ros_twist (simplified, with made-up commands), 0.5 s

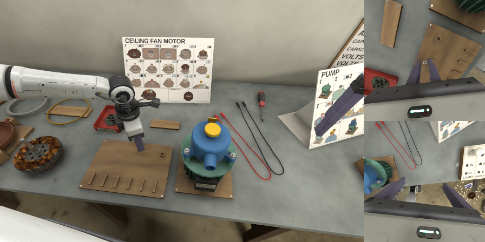R 441 -287 279, 0 0 -100, -11 -99 0, 128. L 441 265 40, 0 0 -100, -79 -61 0, 23. Base. Head 15 48. Camera 146 21 560, 65 17 -74, 26 -97 0

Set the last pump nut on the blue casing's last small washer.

right_twist: {linear: {x: 0.000, y: 0.000, z: 0.000}, angular: {x: 0.00, y: 0.00, z: 0.00}}
right_gripper: {position: 0.128}
left_twist: {linear: {x: 0.000, y: -0.002, z: -0.033}, angular: {x: 0.00, y: 0.00, z: -0.01}}
left_gripper: {position: 0.023}
cmd_vel: {linear: {x: 0.000, y: 0.000}, angular: {z: 0.000}}
head: {pan: 0.00, tilt: 0.00}
